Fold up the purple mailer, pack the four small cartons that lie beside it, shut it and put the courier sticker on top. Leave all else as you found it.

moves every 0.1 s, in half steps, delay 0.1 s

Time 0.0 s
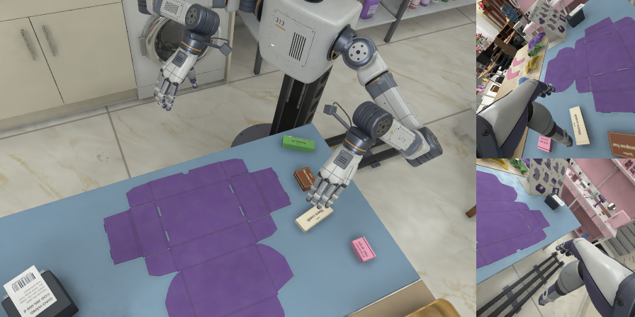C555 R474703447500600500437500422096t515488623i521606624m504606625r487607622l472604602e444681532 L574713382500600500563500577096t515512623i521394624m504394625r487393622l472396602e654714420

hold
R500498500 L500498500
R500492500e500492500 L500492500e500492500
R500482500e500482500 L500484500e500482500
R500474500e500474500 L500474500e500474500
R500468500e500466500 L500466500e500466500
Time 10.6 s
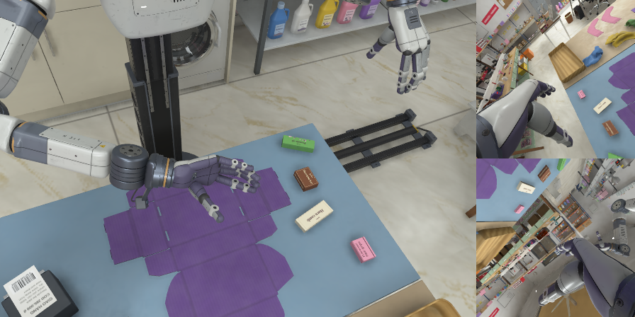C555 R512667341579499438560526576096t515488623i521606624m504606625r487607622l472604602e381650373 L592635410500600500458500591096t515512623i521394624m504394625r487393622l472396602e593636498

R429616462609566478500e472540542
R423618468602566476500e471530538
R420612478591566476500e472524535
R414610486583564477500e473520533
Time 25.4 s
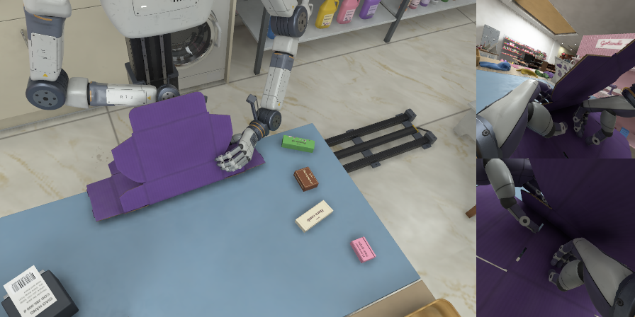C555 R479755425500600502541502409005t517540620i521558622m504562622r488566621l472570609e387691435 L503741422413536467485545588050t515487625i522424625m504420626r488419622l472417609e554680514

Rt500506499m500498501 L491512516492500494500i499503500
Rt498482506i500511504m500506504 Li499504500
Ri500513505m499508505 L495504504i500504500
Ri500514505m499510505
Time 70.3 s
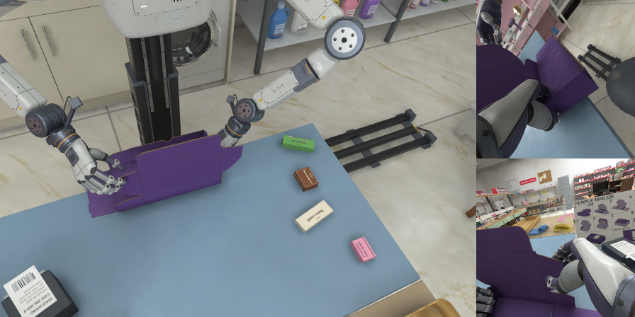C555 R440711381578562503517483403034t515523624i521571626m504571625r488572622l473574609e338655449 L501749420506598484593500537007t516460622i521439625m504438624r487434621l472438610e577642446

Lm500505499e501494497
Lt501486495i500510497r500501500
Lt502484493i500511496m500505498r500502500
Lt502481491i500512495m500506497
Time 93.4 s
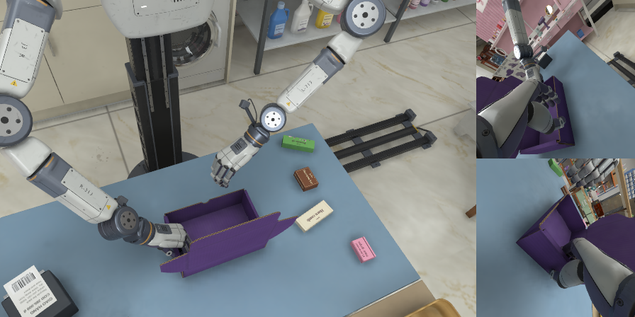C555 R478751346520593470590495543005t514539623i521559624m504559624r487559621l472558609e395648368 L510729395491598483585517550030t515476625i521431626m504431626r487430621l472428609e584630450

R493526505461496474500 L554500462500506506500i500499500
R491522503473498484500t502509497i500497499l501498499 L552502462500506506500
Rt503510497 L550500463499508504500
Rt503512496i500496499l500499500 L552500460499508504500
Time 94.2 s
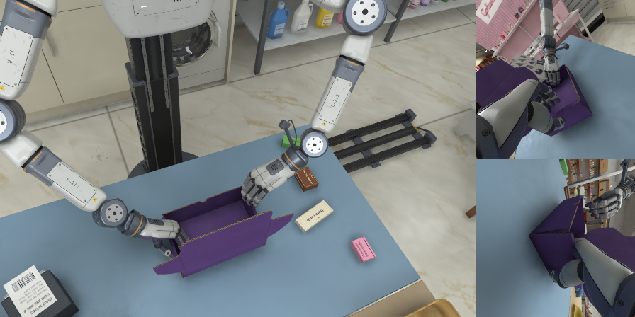C555 R477753346535579450588491546006t513537623i521559624m504558625r488559621l472557609e383664383 L531728381482597483588524540030t515476625i521430626m504431626r487430621l472428609e582626445

R513480506508500506500t500496500i500506500m500505500r500506500l500503500 L524524483
R508448499517502511500t501490500i500508501m500509500r500508500l500509500 L510530492
R502420495527504516500t502490500r500507501l500509500e524382417 L502530499
R500406489537502514500l500508500e523378428 L500520500
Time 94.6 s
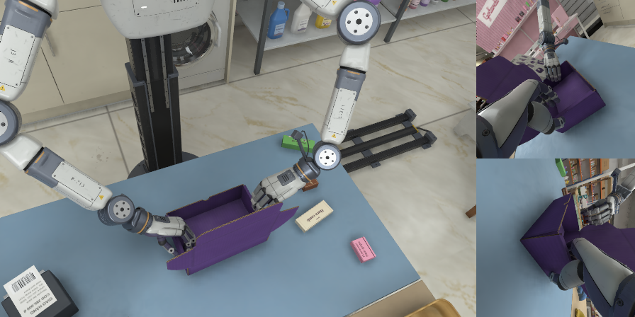C555 R480749348531584456588491546018t513532624i521565624m504564625r488565621l472563610e386656375 L536732376479596484589526538030t515476625i521430626m504431626r487430621l472428609e580631443

R495412491546498511500i500502500m500503500r499502500l500505500
R483442493547496507500
R468478494541496502500t500499501r500501500
R456508496537496497500i500501501r500501500
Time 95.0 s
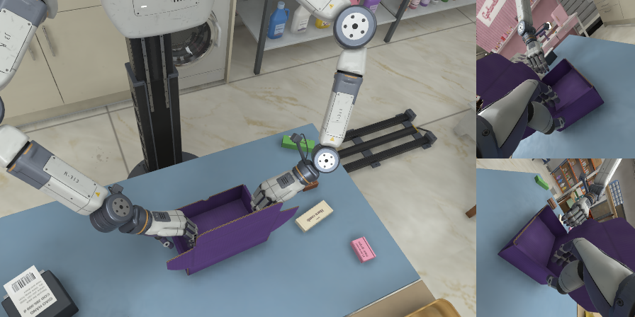C555 R479732347525595481589486543030t515525624i521569625m504569625r487569621l473572610e389636365 L536734376479596484589526538030t515476625i521430626m504431626r487430621l472428609e579633443

R456512496535496496500i500501500
R470508498525498498500
hold
R500502500
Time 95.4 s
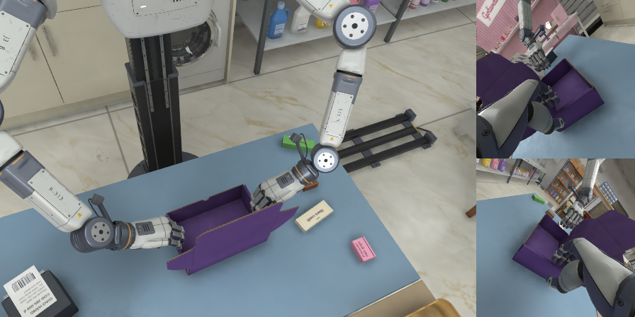C555 R471734347526596504588474541031t515524625i521570625m504570625r487570621l473572610e388640366 L536734376479596484589525538030t515476625i521430626m504431626r487430621l472428609e579633443

hold
hold
R507508502500496500500 L503508509500498500500
R514518504500494500500 L507516519500494500500
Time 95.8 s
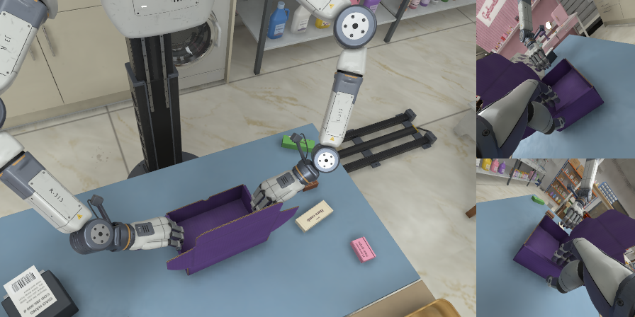C555 R472734347526596504588474541031t515524625i521570625m504570625r487570621l473572610e389641366 L536734377479596484589526538030t515476625i521430626m504431626r487430621l472428609e579633443

R514524504500494500500 L509524518
R508524504 L505526509
R503524501 L503526501
R497526499m500501501 L501530502
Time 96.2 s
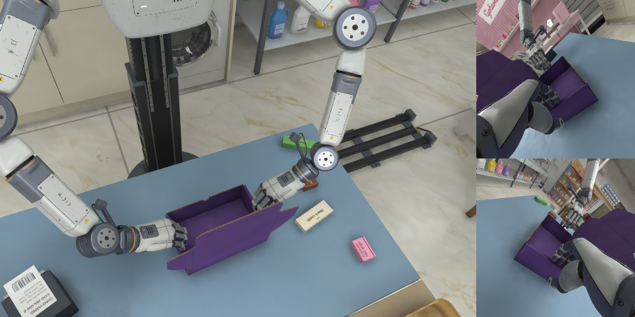C555 R474738348526596506586474544031t515524625i521570625m504569624r487570621l473572610e393644367 L538738379479596483588526540030t515476625i521430626m504431625r487430621l472428609e579636445

R497528499
Ri500500501m500501502 L503528501m500499501
L503528501
Rm500501503 L503528501503500497500m500499502
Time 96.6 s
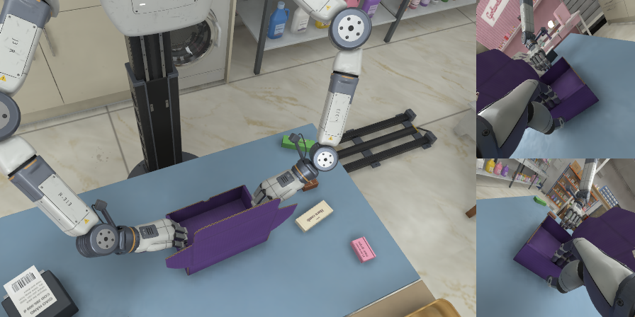C555 R474738348528596505586472544031t515524625i521570625m504570624r487570621l473572610e394646367 L537738379478596481587528540030t515476625i521431625m504431624r487430621l472428609e579637445

Ri501500501 L503526501
R497522497 L503522501m500499503
R499504498i501501501m500502504 L500504500
R503482501 L497482499
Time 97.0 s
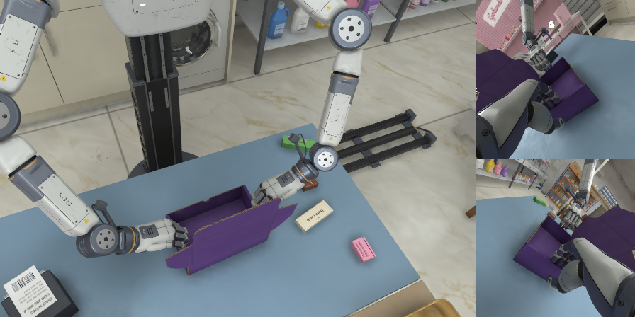C555 R474738348529596505586472544031t515524625i521570626m504569624r487570621l473572610e394646367 L537738379478596481587528540030t515476625i521430625m504431624r487430621l472428609e579638446

R507462502m500502503 L494462496i499500499
R508450504i500500499m500501500 L492448494i500500499
R501462504m500499498 L494464500m500500499
L497484503m500501499
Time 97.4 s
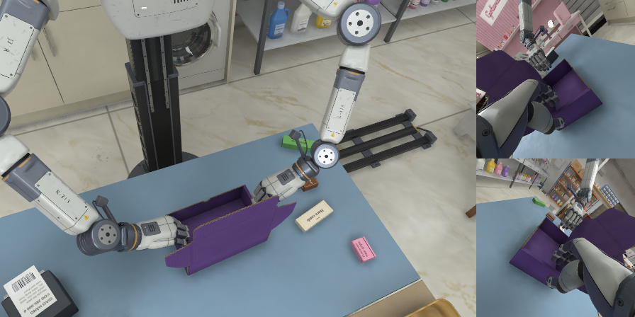C555 R475732348526596505586474544032t515524625i522570626m504571628r487570621l473572610e390640365 L537732378479596483588526540030t515476625i521430625m504430627r487430621l472428609e582631446

Ri499500500
hold
hold
hold
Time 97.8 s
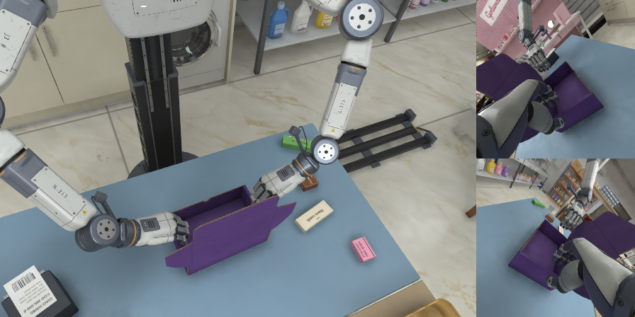C555 R475730348526596505586474544032t515524625i521570625m504570626r487570621l473572610e390638365 L536730379480596483588526540030t515476625i521430625m504430626r487430621l472428609e582629446

hold
R499498504
hold
hold
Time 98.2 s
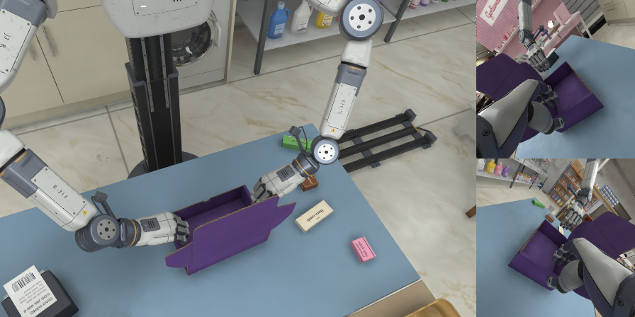C555 R475730349526596505586474544032t515524625i521570625m504570626r487570621l473572610e390638365 L536730379480596483588526540030t515476625i521430625m504430626r487430621l472428609e582629446

hold
hold
hold
hold
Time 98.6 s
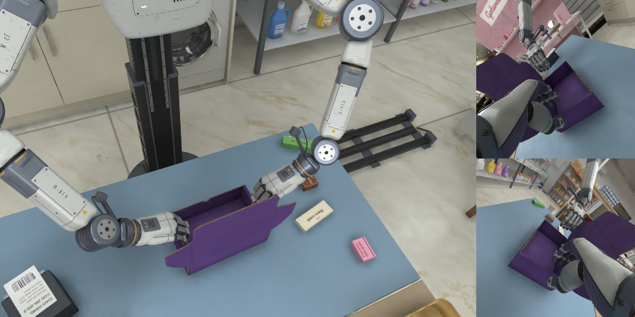C555 R475730349526596505586474544032t515524625i521570625m504570626r487570621l473572610e390638365 L536730379480596483588526540030t515476625i521430625m504430626r487430621l472428609e582630446

R500500500e497500499 L502500499e503504503
Re495502498 Le506504504
Re490504497 Le508504506
R500498500e490506495 L498498501e508502504
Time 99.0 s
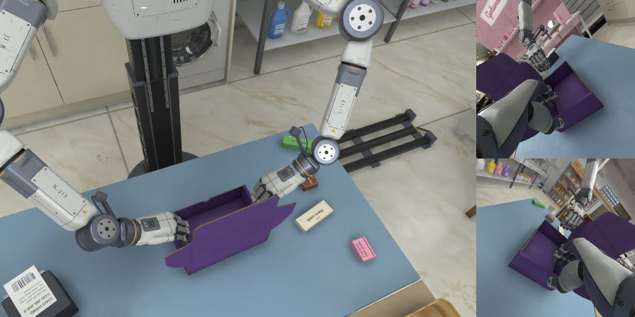C555 R475730349526596505586474544032t515524625i521570625m504570626r487570621l473572610e389638365 L536730379480596483588526540030t515476625i521430625m504430626r487430621l472428609e582630446

Re488508496 L498498501e510504505
Re488510496 Le510506505
Re486512496 Le511506507
Re486512496 Le508508506
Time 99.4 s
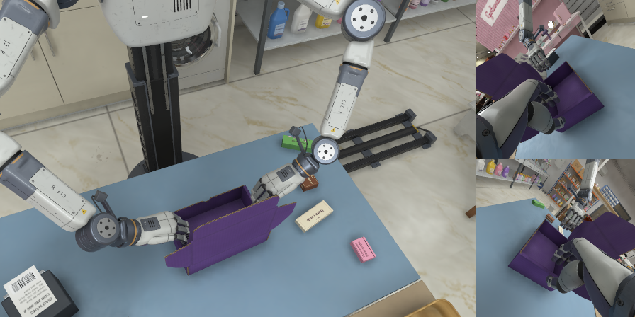C555 R475730349526596505586474544032t515524625i521570625m504570626r487570621l473572610e387640364 L536730379480596483588526540030t515476625i521430625m504430626r487430621l472428609e584631447

Re486514496 Le508508506
Re486514496 Le508508506
Re487516498 Le507508508
Re489514498 Le506508506
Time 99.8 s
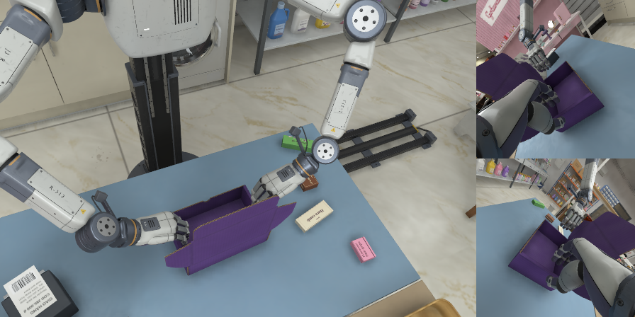C555 R475730349526596505586474544032t515524625i521570625m504570626r487570621l473572610e384643363 L536730379480596483588526540030t515476625i521430625m504430626r487430621l472428609e586633448

Re489514500 Le505508507
R500502500e491514499 Le504508505
Re492514501
Re494510500 L500502500e501508504
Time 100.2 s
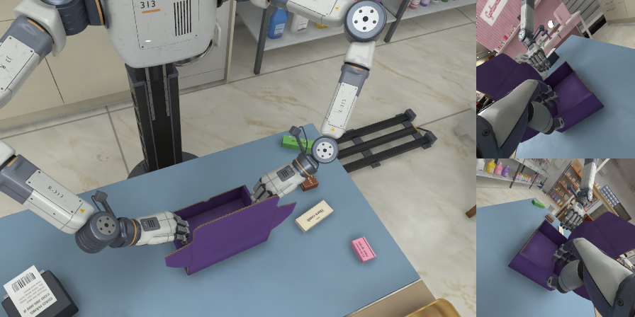C555 R475730349526596505586474544032t515524625i521570625m504570626r487570621l473572610e382646363 L536730379480596483588526540030t515476625i521430625m504430626r487430621l472428609e587634450

hold
R500502500
hold
hold
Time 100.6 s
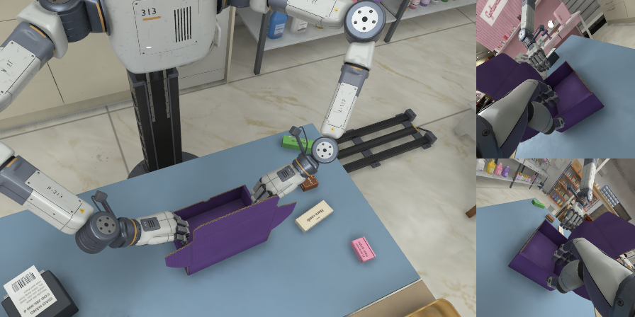C555 R475730349526596505586474544032t515524625i521570625m504570626r487570621l473572610e381647363 L536730379480596483588526540030t515476625i521430625m504430626r487430621l472428609e587635451

hold
hold
R473482497
R447462495
R432450494
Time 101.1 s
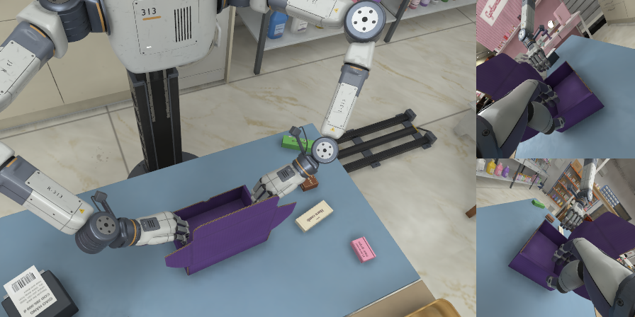C555 R474729349526596506586474544032t515524625i521570625m504570626r487570621l473572610e380646363 L536730379480596483588526540030t515476625i521430625m504430626r487430621l472428609e587635450

R437454497 L498500501
R459470498
hold
hold
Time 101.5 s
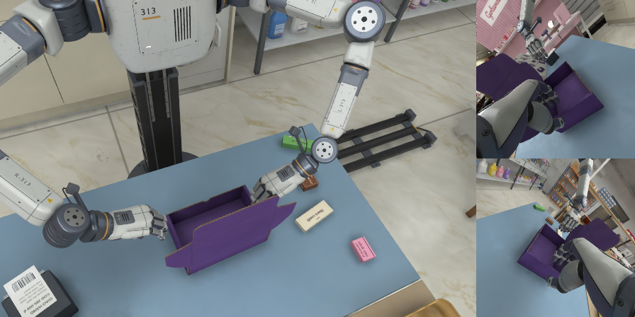C555 R461720348527596505586474544032t515524625i521570625m504570626r487570621l473572610e369641368 L536730379480596483588526540030t515476625i521430625m504430626r487430621l472428609e587635450

hold
hold
hold
R481476507
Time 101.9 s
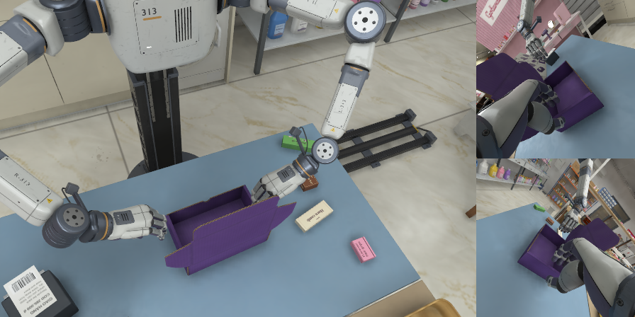C555 R462720348526596505586474544032t515524625i521570625m504570626r487570621l473572610e369641368 L536730378480596483588526540030t515476625i521430625m504430626r487430621l472428609e587635450

R465452515
R455436518
R459442521
R473462514
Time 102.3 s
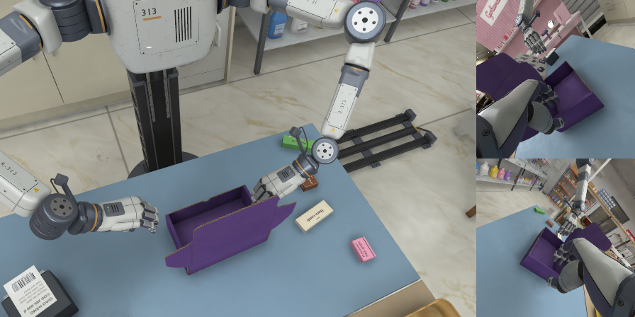C555 R457714349526596505586474544032t515524625i521570625m504570626r487570621l473572610e362637372 L536730378480596483588526540030t515476625i521430625m504430626r487430621l472428609e587635450

hold
hold
hold
hold
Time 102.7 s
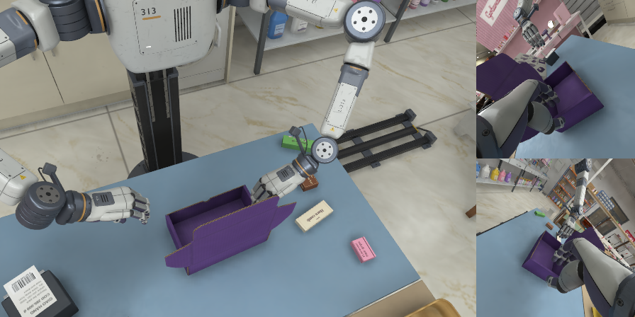C555 R453708352526596505586474544032t515524625i521570625m504570626r487570621l473572610e358635376 L536730379480596483588526540030t515476625i521430625m504430626r487430621l472428609e587635450

hold
hold
R503498497499502498500
R513492493500504494500
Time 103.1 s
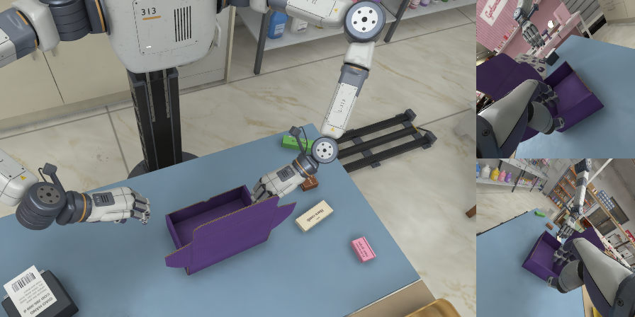C555 R453708352526596505586474544032t515524625i521570625m504570626r487570621l473572610e358635375 L536730379480596483588526540030t515476625i521430625m504430626r487430621l472428609e587635450

R524486489500506489500
R536478483501510485500
R549470476500514481500
R561460468499520475500
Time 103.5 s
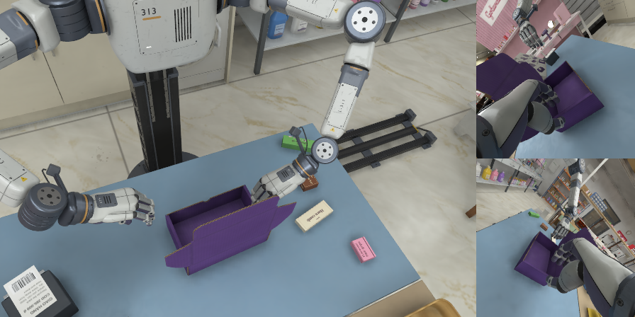C555 R457705350533594504586468540032t515524625i521570625m504570626r487570621l473572610e359636375 L536730379480596483588526540030t515476625i521430625m504430626r487430621l472428609e587635450

R568452459503524471500
R571446449504528469500
R571440443505534466500e519518487
R570436435506540464500e521518486
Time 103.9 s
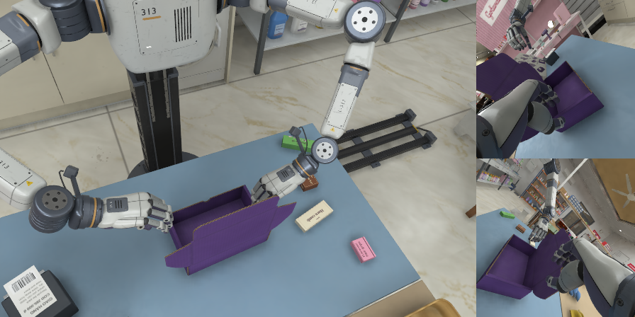C555 R471695341550587499584452526032t515524625i521570625m504570626r487570621l473572610e362639373 L536730379480596483588526540030t515476625i521430625m504430626r487430621l472428609e587635450

R563434427511544466500
R556436419516546467500
R546444414521550469500e522540490
R534458409527552474500e526536489
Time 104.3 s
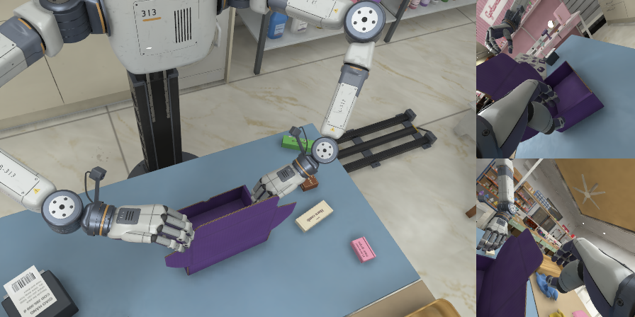C555 R485681327567573488574432498032t515524625i521570625m504570626r487570621l473572610e366644370 L536730379480596483588526540030t515476625i521430625m504430626r487430621l472428609e587635451

R522472412533552480500e524540491
R512490419541552483500
R504508428548548487500e525556498
R497528444554542491500e523556500
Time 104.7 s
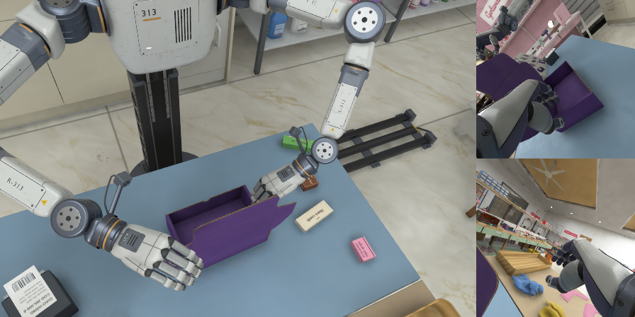C555 R490675309571567479555428458032t515524625i521570625m504570626r487570621l473572610e372651368 L536730379480596483588526540030t515476625i521430625m504430626r487430621l472428609e587636451

R493546458562534495500e524558502
R490558478567528497500e524562506
R490558497565516498500e520560510
R491560516565506498500e517558513
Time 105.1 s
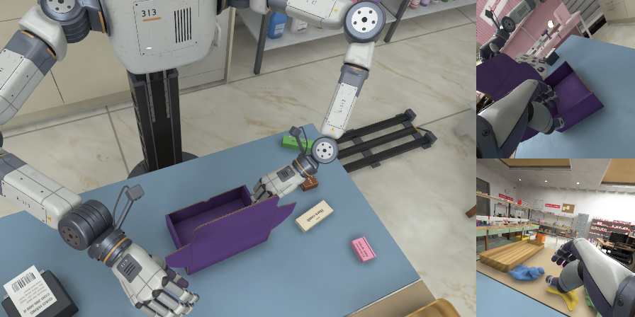C555 R489683300570571490538452421032t515524625i521570625m504570626r487570621l473572610e376662368 L536730379480596483588526540030t515476625i521430625m504430626r487430621l472428609e587635451

R490554531562498495500e514556516
R489544542559490492500e513554519
R485534548555484487500e510554522
R481522549546478481500e509552524
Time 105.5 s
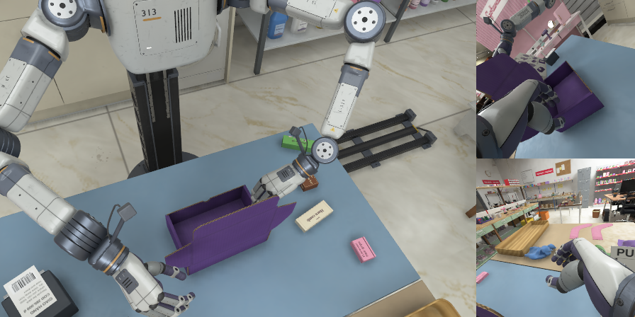C555 R487694307572566521537490408032t515524625i521570625m504570626r487570621l473572610e379673371 L536730379480596483588526540030t515476625i521430625m504430626r487430621l472428609e587635451

R477510549541476477500e505548526
R474500545534476475500e503542527
R472492540529478473500e502538525
R470486534522482471500e502536525
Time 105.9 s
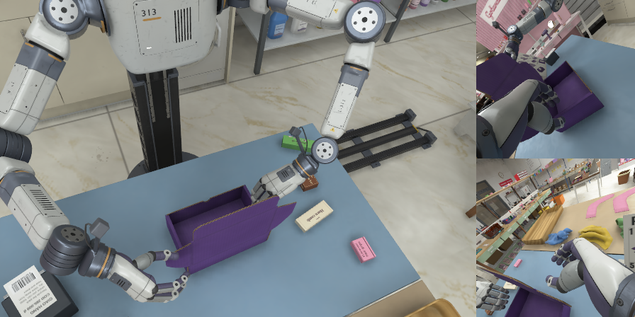C555 R483696318575544550551510415032t515524625i521570625m504570626r487570621l473572610e380683376 L536730379480596483588526540030t515476625i521430625m504430626r487430621l472428609e587636451

R469486526517484471500
R471486521512486474500
R474486516509490478500
R479488512507492483500
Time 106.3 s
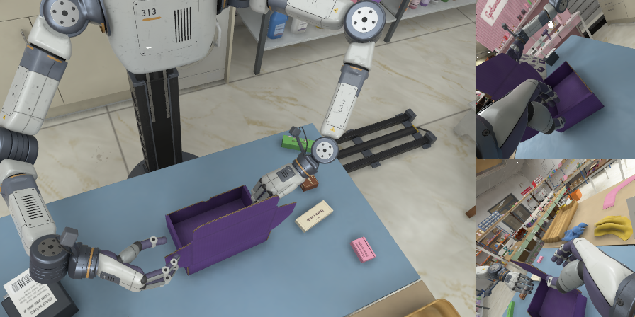C555 R478692324575524562562509422032t515524625i521570625m504570626r487570621l473572610e380689381 L536730379480596483588526540030t515476625i521430625m504430626r487430621l472428609e587635451

R484492508504496488500
R491496505502498493500
hold
hold
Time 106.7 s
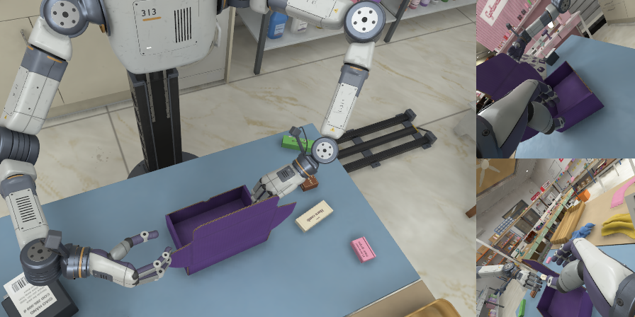C555 R473690326574514566566505425032t515524625i521570625m504570626r487570621l473572610e380692383 L536730379480596483588526540030t515476625i521430625m504430626r487430621l472428609e587635451

hold
hold
R523500498i500499500m500499500 L518500526504474501500t500504500i500497501m500497500r500496500l500497500e523502547
R544500499t500501500r500499500 L534498547509448501500t500506500i500495501m500494500r500494500l500494500e536494583
R558498503e538506487 L547496549511434500500t500512499i500489500m500488499r500488500l500488500e536488589
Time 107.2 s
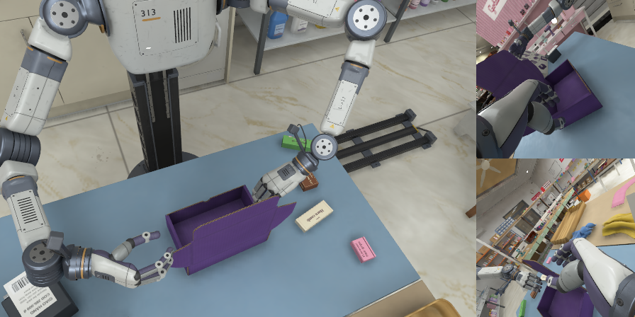C555 R476690326574513566566505425031t515524625i521570625m504570626r487570621l473572610e381692383 L538730381482597483583525550034t515478625i521428625m504429626r487428621l472426609e589636453

R554498504e536500489 L550496533511434500500t500504500i500496500m500496500r500496500l500496500
R533496499 L552496513511434500500t500508500i500492500m500492500r500492500l500493500
L551504505513434500500t500505500i500496500m500496500r500496500l500496500
R499502496 L550500493513436500500t500506500i500495500m500495500r500495500l501498500
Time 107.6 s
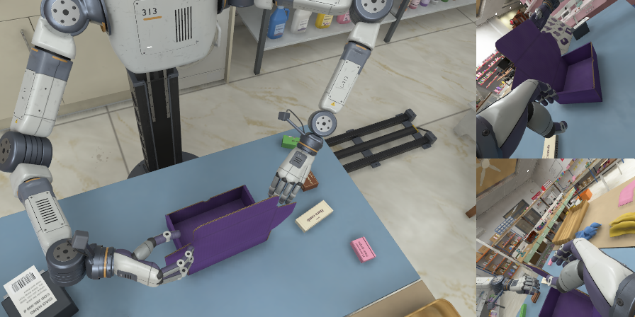C555 R485690327574513566566505425030t515525625i521569625m504569626r487569621l473572610e388692381 L549730387489598483550520584053t515487625i521419626m504419626r487418621l472416609e594634469

L554498489513434500500l500498500
L555498487510434499500e504506511
L558498484510434499500e505524515
L557502482513436500500e503542509
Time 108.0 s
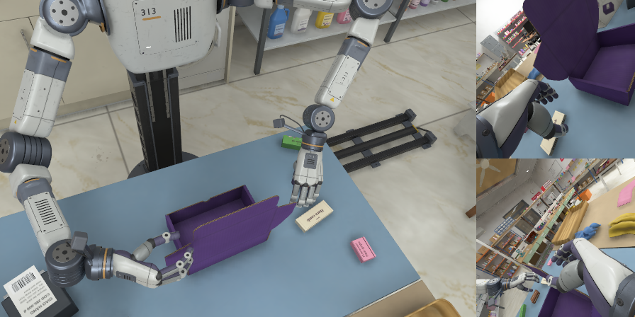C555 R484690326574513566566505425030t515525625i521569625m504569626r487569621l473572610e388692381 L559730386495599487512513598060t515491624i521416626m504416626r487415621l473413609e595633472

L557504482513436500500e501538497
L557506480513434500500e494526479
Re499500498 L554512479512436498500e490516461
L546540481510446499500e488522453
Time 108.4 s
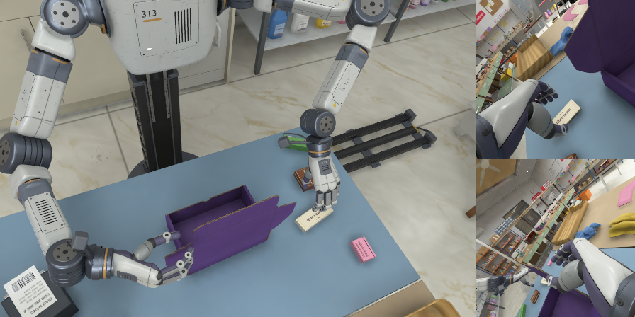C555 R485690326574513566566505425030t515525625i521569625m504569626r487569621l473572610e387693381 L572731382499600496462503592060t515491624i521416626m504416626r487415621l472413609e595640471

Re503494501 L535562485506460500500e485534452
L521552493504478499500
hold
hold
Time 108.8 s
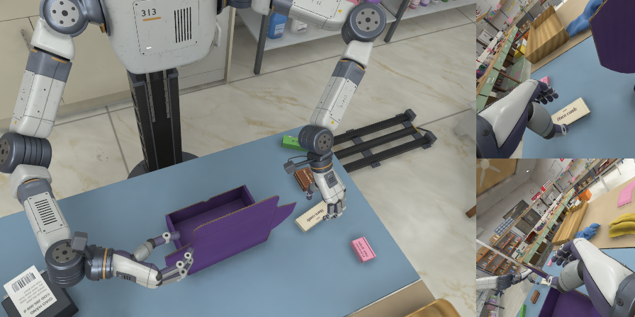C555 R485690326574513566566505425030t515525625i521569625m504569626r487569621l473572610e388692381 L578740380500600500440499580060t515491624i521416626m504416626r487415621l472413609e593645463

L498498501
hold
hold
hold
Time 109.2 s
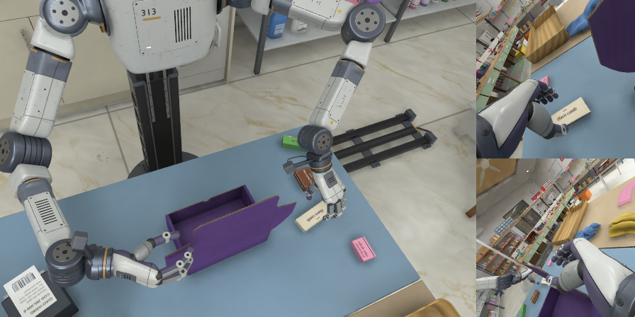C555 R485690326574513566566505425030t515525625i521569625m504569626r487569621l473572610e388693381 L578740380500600500440500580060t515491624i521416626m504416626r487415621l472413609e593645463

R501500497
L500500500
hold
hold
L500526500t500499500r500501500l500501500
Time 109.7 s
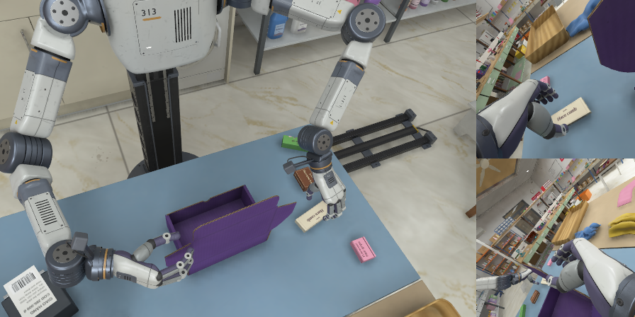C555 R485690326574513566566505425030t515525625i521569625m504569626r487569621l473572610e388692381 L578740380500600500441500580060t515491624i521416626m504416626r487415621l472413609e592645463

L502548499500498500500r500502500l500502500
L500556500t500494500i500502500m500502500l500502500
L502548499t500497500i500503500m500503500r500503500l500503500
L500544500t500495500m500502500l500502500e491524486
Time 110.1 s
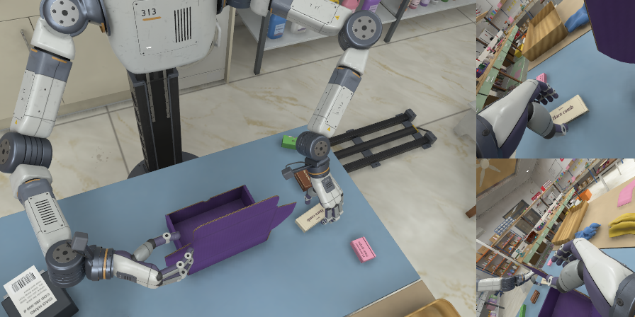C555 R485690326574513566566505425030t515525625i521569625m504569626r487569621l473572610e388692381 L578747380500600500440500580058t515489624i521416626m504416626r487417621l473415609e591650461

L500538500t500501500i499500500e491522486
L500524500t500501500i500501500m500501500e495512491
Lt500501500
hold
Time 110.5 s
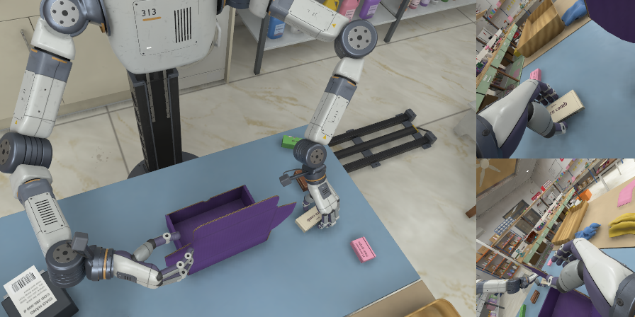C555 R485690326574513566566505425030t515525625i521569625m504569626r487569621l473572610e388693381 L578755380500600500440500580054t515487624i521418626m504418626r487419621l473417609e590654459

Lt500494500i500506500m500506500r500506500l500506500
Lt500488500i500512500m500512500r500512500l500512500
Lt500489500i500511500m500511500r500511500l500511500
Lt500496499i500502499m500500499r500505500l500504500
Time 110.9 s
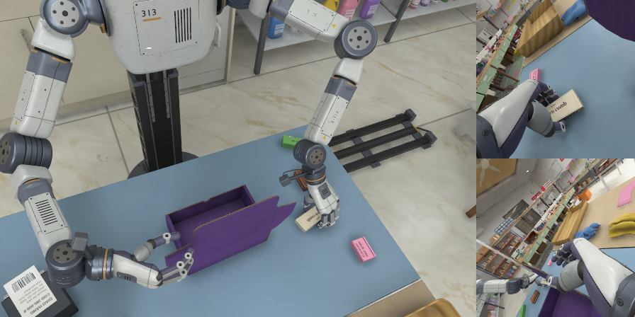C555 R485690326574513566566505425030t515525625i521569625m504569626r487569621l473572610e388693381 L578755380500600500440500580043t515482625i521425626m504425626r487425622l473423609e590654459

Lt500488498i500502499m500499499r500501500
Lt501481496i499505498m500501498r500501500
Li499507498m500503499
Lt500482496i500511498m500506499r501503499l500502500
